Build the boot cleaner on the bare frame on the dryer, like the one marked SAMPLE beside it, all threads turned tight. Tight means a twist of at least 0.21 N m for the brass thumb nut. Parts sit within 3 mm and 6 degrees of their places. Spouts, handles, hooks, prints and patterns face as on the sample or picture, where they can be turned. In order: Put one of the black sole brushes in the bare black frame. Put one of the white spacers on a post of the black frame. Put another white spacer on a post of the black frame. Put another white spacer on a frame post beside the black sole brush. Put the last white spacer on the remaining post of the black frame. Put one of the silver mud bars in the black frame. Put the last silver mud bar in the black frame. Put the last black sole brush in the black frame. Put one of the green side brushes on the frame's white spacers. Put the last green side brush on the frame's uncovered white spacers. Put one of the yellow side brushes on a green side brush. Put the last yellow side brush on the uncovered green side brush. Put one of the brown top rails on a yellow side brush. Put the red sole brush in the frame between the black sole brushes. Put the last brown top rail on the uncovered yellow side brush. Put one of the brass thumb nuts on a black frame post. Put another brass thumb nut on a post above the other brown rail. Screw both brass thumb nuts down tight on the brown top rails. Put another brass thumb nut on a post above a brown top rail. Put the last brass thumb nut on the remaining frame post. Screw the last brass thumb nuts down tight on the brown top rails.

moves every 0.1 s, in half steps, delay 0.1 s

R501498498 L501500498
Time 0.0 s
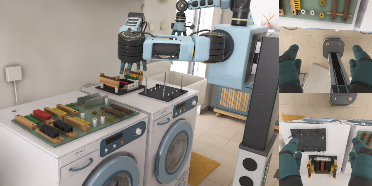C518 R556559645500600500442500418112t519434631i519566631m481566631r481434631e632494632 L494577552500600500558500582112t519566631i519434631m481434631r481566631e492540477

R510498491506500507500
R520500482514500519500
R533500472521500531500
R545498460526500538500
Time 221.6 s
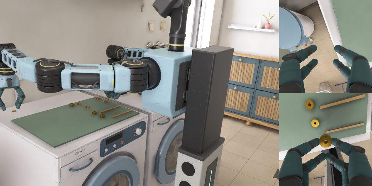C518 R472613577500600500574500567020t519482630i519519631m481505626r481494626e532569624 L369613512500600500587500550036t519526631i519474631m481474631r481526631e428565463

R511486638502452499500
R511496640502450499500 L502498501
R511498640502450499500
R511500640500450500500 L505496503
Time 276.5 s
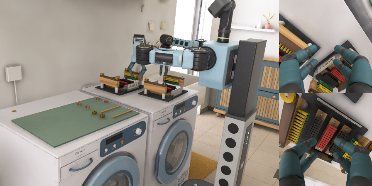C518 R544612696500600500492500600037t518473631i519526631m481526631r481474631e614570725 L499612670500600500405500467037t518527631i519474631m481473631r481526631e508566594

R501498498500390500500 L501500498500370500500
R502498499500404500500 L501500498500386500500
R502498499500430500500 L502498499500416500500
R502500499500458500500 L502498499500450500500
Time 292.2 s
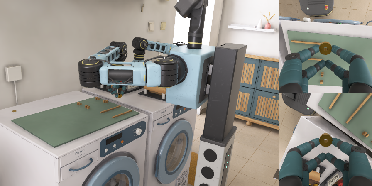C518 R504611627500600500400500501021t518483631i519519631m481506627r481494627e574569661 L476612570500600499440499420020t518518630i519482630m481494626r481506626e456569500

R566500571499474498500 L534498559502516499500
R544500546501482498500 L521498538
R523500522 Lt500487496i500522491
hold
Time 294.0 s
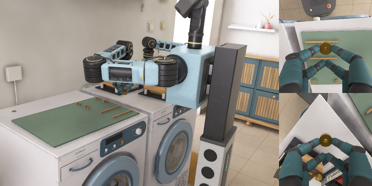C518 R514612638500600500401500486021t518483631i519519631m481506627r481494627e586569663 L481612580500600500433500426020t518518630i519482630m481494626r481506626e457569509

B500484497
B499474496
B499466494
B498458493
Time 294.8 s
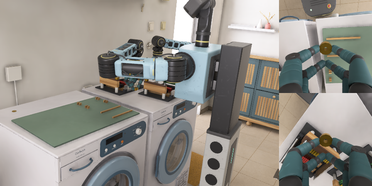C518 R533611663501600500401501489021t518483631i519519631m481506627r481494627e608569688 L499612606501600500431500428020t518518630i519482630m481494626r481506626e474569539

B498435489
B498434489
B497436489
B497438489
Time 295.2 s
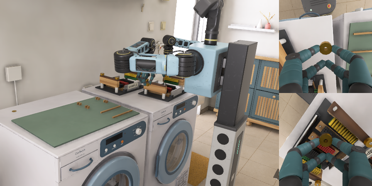C518 R555612690500600500400500493021t518483631i519519631m481506627r481494627e628569709 L518612634500600500428500430020t518518630i519482630m481494626r481506626e489569564

B498442490
B499447491
B499454492
B498462493
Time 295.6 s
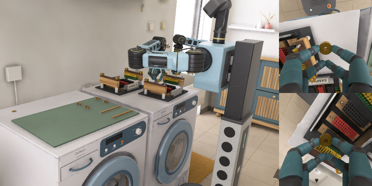C518 R572612709500600500400500495021t518483631i519519631m481506627r481494627e645569726 L533612655500600499426500432020t518518630i519482630m481494626r481506626e502569585

B499470495
B499479496
B500489498
hold
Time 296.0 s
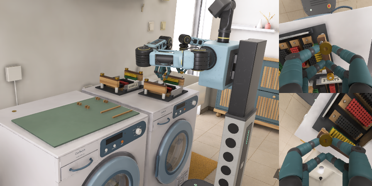C518 R579612717500600500400500497021t518483631i519519631m481506627r481494627e652569733 L540612663500600499425500433020t518518630i519482630m481494626r481506626e508569594

hold
hold
hold
hold
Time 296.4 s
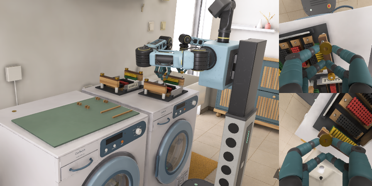C518 R578612716501600500400501497021t518483631i519519631m481506627r481494627e652569733 L539612662501600500426500433020t518518630i519482630m481494626r481506626e508569594

Ri499476489
hold
hold
R504502499 L504506499
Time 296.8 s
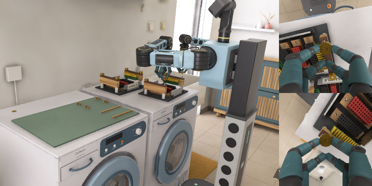C518 R579612717500600500400500497021t518483631i519519631m481506627r481494627e652569733 L540612662500600500425500433020t518518630i519482630m481494626r481506626e508569594

R507506504 L507512502500502500500
R510514505500502500500 L507518504
R509518504 L507518502t500486495
R506514500
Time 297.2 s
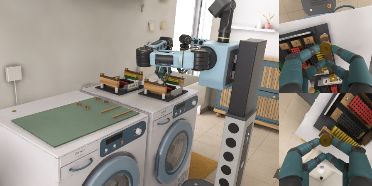C518 R580614718500600500400500497021t518483631i519519631m481506627r481494627e654569733 L541614663500600499425500434020t518518630i519482630m481494626r481506626e508570595

R504508499
hold
hold
hold
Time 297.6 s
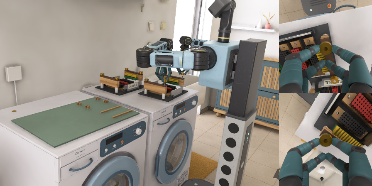C518 R580615718500600500400500497021t518483631i519519631m481506627r481494627e654570733 L541615663500600500425500434020t518518630i519482630m481494626r481506626e508570595

R499500498 L500500500
R499502498 L500502500
R499504498 L500504500
R501504498 L501506498
R501508498 L501508498
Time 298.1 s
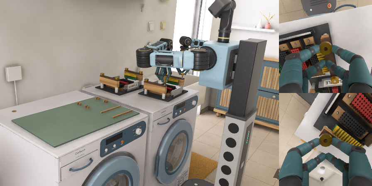C518 R580616718501600500400501498021t518483631i519519631m481506627r481494627e654570733 L541616664500600499425500434020t518518630i519482630m481494626r481506626e509570595

R501510498 L501510498
R501510498 L501510498
R499508498 L501508498
hold
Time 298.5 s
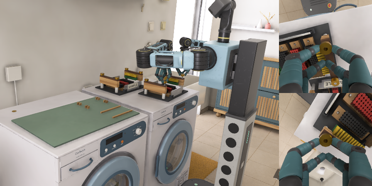C518 R580617718500600500400500498021t518482631i519519631m481506627r481494627e655570733 L541618664500600500425500434020t518518630i519482630m481494626r481506626e509571595

hold
Ri499476489
Ri499476489
Ri499476489
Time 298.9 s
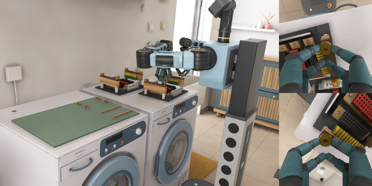C518 R580618718501600500400501497020t518482631i519519630m481506627r481494627e654570733 L541618664500600500425500434020t518518630i519482630m481494626r481506626e509571595

Ri499477490
R501500498t501512496i499479491m500494497r500506497 L499502498t500488496i499519493m500506498r500494498
R501504498t501511497i499481492m500496498r500504498 L499506498t500489496i499517493m500504498r500496498
R501510498t500510497i499482493m500497499r500503499 L499510496t500490497i499516495m500503499r500497499
R501512498t500510497i499483494m500498499r500502499 L501512496i499515495m500502499r500498499
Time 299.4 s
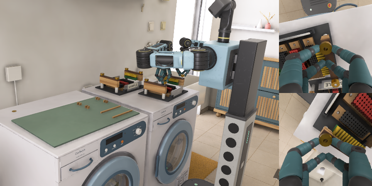C518 R580619718501600500400501497021t519482631i519519630m481507627r481494627e655571733 L541619664500600499425500434021t518518630i519482631m481493627r481506627e509572595

R501510498t500505498i499491497m500499499r500501499 L501510498t500495499i500508498m500501500r500499500
Rt500501500i500501500m500499500r500501500 L501506498t500501500i500501500m500501500r500499500
Rt500498500i500502500m500502500r500498500 Lt500502500i500498500m500498500r500502500
Rt500496500i500504500m500504500r500496500 Lt500504500i500496500m500496500r500504500
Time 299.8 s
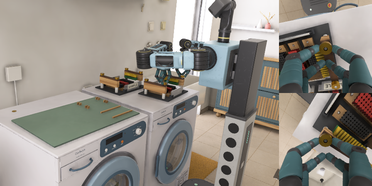C518 R580620718500600500400500497025t519481631i519521631m481507627r481493627e655571733 L541620664500600500425500434024t518520631i519480631m481493627r481507627e509572595

Rt500493500i500506500m500510502r500489502 Lt500505500i500494500m500490502r500511502
Rt500495500i500506500m500512503r500487503 Lt500505500m500488503r500513503
Rt500498500i500501500m500512503r500488503 Lt500502500i500498500m500488503r500512503
Rr500492502 Lr500508502
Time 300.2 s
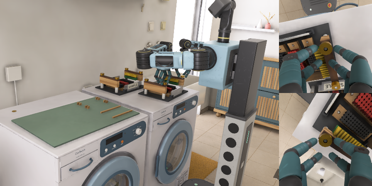C518 R580620718501600500400500497035t519475631i519526631m481520630r481480630e655571733 L541620664500600500425500434034t518525631i519475631m481480630r481520630e509572595

R500498494t500506499i500496500m500500501r500501501 L503498495t500496500i500505500m500500501r500499501
R499500490t500506500i500496500m500497501 L506500492t500496500m500503501
R501500481t500505500i500496501 L511500487t500496500i500505500
R501500473t500501500i500496500 L515500479i500501500m500499500r500501500
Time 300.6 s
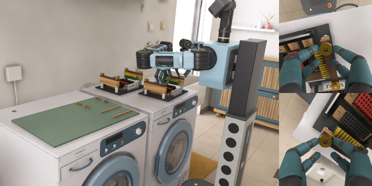C518 R580620717501600500400501498027t519479631i519522631m481519631r481481631e655571733 L542620663500600500425500434026t518521631i519480631m481481631r481519631e508572594

R502498470t500502500i500499500m500499500 L517498479t500497500i500505499m500505499r500495499
R501498473t500505498i500494498m500494498r500506498 L513498482t500494498i500510497m500510497r500490497
R501498481t500508497i500490496m500489496r500511496 L509498487t500492497i500513495m500514495r500486495
R501498487500498500500t500504500i500496500m500496500r500503500 Lt500492498i500511496m500511496r500488496
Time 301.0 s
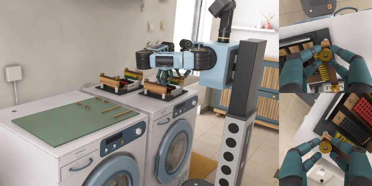C518 R580620713500600500400500497016t519484630i519517630m481514630r481486629e654571733 L544620660500600500425500434012t518516629i519488629m481489629r481511629e508573593

Ri500498502m500499502r500501502 L501500496500498500500t500499502i500499503m500500503r500501503
Rt500501501i500500502m500500502r500500502 Lt500501503i500493504m500497504r500508504
Rt500503501i500497501m500497501r500502501 Lt500499502m500499503
Rt500504500i500495500m500496500r500504500 Lt500496500i500495501m500503501
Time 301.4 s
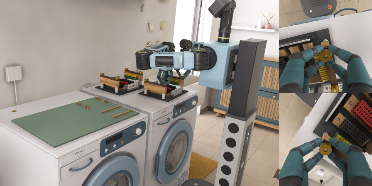C518 R580620713501600500400501497011t519487631i519514631m481511631r481488631e653571733 L544620660500600500425500433012t518514631i519485631m481490631r481513631e508573593

Rt500504500i500495500m500495500r500504500 Lt500495500m500505500
Rt500505500i500495500m500495500r500504500 Lt500495500m500505500
Rt500504500i500495500m500495500r500504500 Lt500499499i500503499m500503498r500497499
R501500498500508500500t500504500i500495500r500504500 L501498498500508500500t500496497i500509497m500507496r500492497
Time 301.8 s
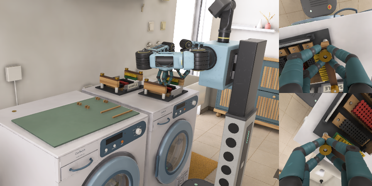C518 R580620713501600500400501497000t519492631i519508631m481507632r481492631e653571733 L544620660500600500425500433010t518510631i519484631m481493631r481514631e508573593

R501500498500546500500t500501499i500498499r500502499 L501498498500546500500t500495497i500511496m500508495r500490496
R501500498500588500500t500505498i500493497m500492496r500508497 L501498498500588500500t500496498i500507498m500506497r500494498
R501498498500624500500t500507497i500490495m500488494r500510495 L501498498500624500500r500496499
R501498498500640500500r500510496 L501498498500640500500t500496499i500505499m500505498r500495499
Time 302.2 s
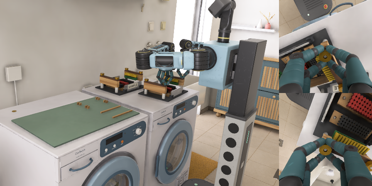C518 R580620713500600500409501542000t519494631i519506631m481506631r481494631e653572733 L544620660500600499403500475003t519508630i519489630m481497629r481510629e508572593

R501498498500644500500t500507497i500490495m500487494r500511495 L501498498500644500500i500507498m500506498r500494498
R501498498502646499500t500508497i500488495m500486494r500512495e498498501 L501498498500646500500t500495498i500508497m500507497r500493497
R501498498502646499500i500488494m500486493r500512494 L501498498500646500500t500495498i500508496m500508496r500492496
R501498496502646499500 L501498496500646500500
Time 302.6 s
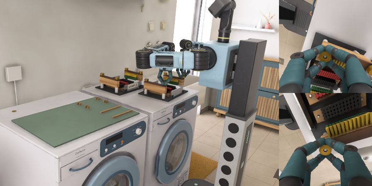C518 R580620713501600500468500595000t519494631i519506631m481506631r481494631e654572733 L544620660500600499415500552000t519506629i519492629m481497629r481509629e508571593

R501498496500646500500m500486493 L501498496500646500500t500495498i500508497m500509496r500490496
R501498496500646500500 L501498496500646500500
R499498498500648500500 L501498496500648500500
R499498498502648499500 L499498496500648500500t499495498
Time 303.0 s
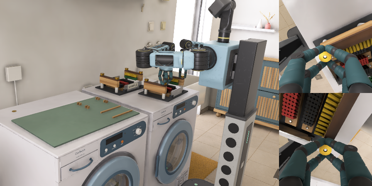C518 R580620713500600499547501588000t519494631i519506631m481506631r481494631e654572733 L544620660500600499480501598000t519506629i519492629m481498629r481509630e508571593

R499498498502648499500e498498501 L499498496500648500500
R499498496502646499500 L499498496500646500500
R499498496500646500500 L499498496502646499500
R499498496500646500500 L499498496502646499500
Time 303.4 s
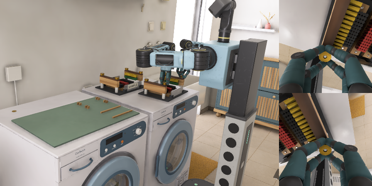C518 R580620713500600500593500536000t519494631i519506630m481506631r481494631e654572733 L544620660499600500549501587000t519506629i519492629m481498629r481509630e508570593

R499498498500646500500 L498498499500646500500
R499498498500646500500 L498498499500646500500
R499498498502646499500e496494501 L498498499500646500500
R499498498502648499500 L498498499500648500500
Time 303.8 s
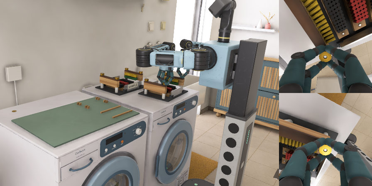C518 R580620713500600500586500448000t519494631i519506631m481506631r481494631e654573733 L544620660500600500599500515000t519506630i519492629m481498629r481509630e508570593

R499498498500648500500 L499498498502648499500
R499496498500648500500 L500498500500648500500
R499498498500646500500 L500498500500646500500
R499498498500646500500 L500498500500646500500
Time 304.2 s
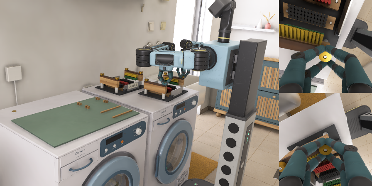C518 R580620713500600500521500402000t519494631i519506631m481506631r481494631e654572733 L544620660500600500578500438000t519506630i519492629m481498629r481509630e508569593

R501498498500646500500t499508496 L500498500500646500500
R501498498500646500500 L500498500500646500500
R501498498500646500500 L500498500500646500500
R499496498500640500500 L502498499500640500500m500509496
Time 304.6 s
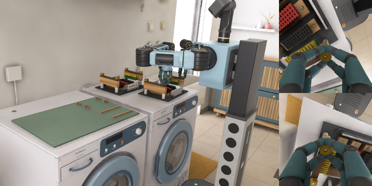C518 R580620713500600500443500418000t519494631i519506630m481506631r481494631e654573733 L544620660500600500509500400000t519506630i519492629m481498629r481509630e508569593

R499498498500602500500t500504497i500493496m500491495r500507496 L502498499500602500500t500498499i500504498m500504498r500493497
R501498498500552500500t500497499i500502499m500501498r500498499 L502498499500552500500t500504501i500498501m500495501r500499500
R501498498500480500500t500492500i500508500m500508499r500492500e498494501 L502498499500480500500t500508501i500494502m500488501r500504501
R501498498500418500500t500493501i500509501m500508500r500492501 L502498499500418500500t499508501i500493502m500488501r500505501
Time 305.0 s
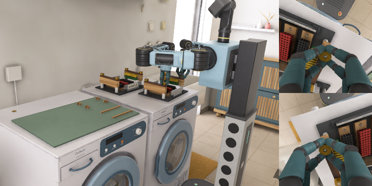C518 R580620713500600500422500438001t519491630i519508630m481508630r481492630e653573732 L544620660500600500480500402002t519509630i519492630m481495630r481510630e508569593

R501498498500378500500t500494501i500509501m500507501r500493501 L502498499502378499500t499507501i500492502m500488502
R501498498500360500500i500504501 L501500498502360499500t500503501i500494502m500494501
R499498498500356500500t500499500 L499500496502354499500i500498500m500498500e499498498
R501498498500354500500 L501500496500354500500t500499500
